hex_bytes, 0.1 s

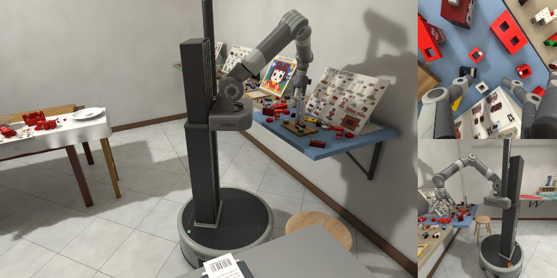R 514 571 1582, -8 100 4, 39 -1 92, 59, tips 0 -42 176, 30 125 157, 0 40 178, -30 125 157. Base. Camera 1427, -3 45 89, 100 7 0

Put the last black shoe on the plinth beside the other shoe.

7F671A81380281D7D49BF800800800800800800800800800800800800800800800
